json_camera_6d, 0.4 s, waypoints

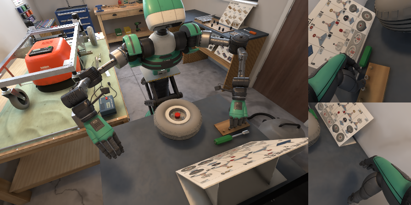R -166 160 571, 7 73 68, 73 43 -53, 95, tips 15 -8 124, 21 102 126, 4 102 125, -12 103 122, -27 100 104. L 410 116 761, 18 78 60, 36 -62 69, 9, tips 15 -29 124, 15 -64 125, 7 -43 74, -10 -40 66, -21 -39 60. Base. Camera 690, -7 -72 -69
{"right": {"position": [-0.166, 0.160, 0.571], "rotation": [0.676, -0.541, 0.501, 0.733, 0.426, -0.530], "gripper": 0.095, "thumb": [0.015, -0.008, 0.124], "index": [0.021, 0.102, 0.126], "middle": [0.004, 0.102, 0.125], "ring": [-0.012, 0.103, 0.122], "little": [-0.027, 0.100, 0.104]}, "left": {"position": [0.410, 0.116, 0.761], "rotation": [-0.914, -0.097, 0.394, 0.364, -0.623, 0.693], "gripper": 0.009, "thumb": [0.015, -0.029, 0.124], "index": [0.015, -0.064, 0.125], "middle": [0.007, -0.043, 0.074], "ring": [-0.010, -0.040, 0.066], "little": [-0.021, -0.039, 0.060]}, "base": [0.000, 0.000, 0.000]}

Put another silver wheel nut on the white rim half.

{"right": {"position": [-0.166, 0.160, 0.571], "rotation": [0.676, -0.541, 0.501, 0.733, 0.426, -0.530], "gripper": 0.095, "thumb": [0.015, -0.009, 0.124], "index": [0.021, 0.102, 0.125], "middle": [0.004, 0.102, 0.125], "ring": [-0.012, 0.103, 0.122], "little": [-0.028, 0.102, 0.104]}, "left": {"position": [0.411, 0.130, 0.776], "rotation": [-0.955, 0.004, 0.295, 0.224, -0.643, 0.732], "gripper": 0.009, "thumb": [0.015, -0.029, 0.124], "index": [0.015, -0.063, 0.125], "middle": [0.007, -0.043, 0.074], "ring": [-0.010, -0.040, 0.065], "little": [-0.021, -0.039, 0.060]}, "base": [0.000, 0.000, 0.000]}
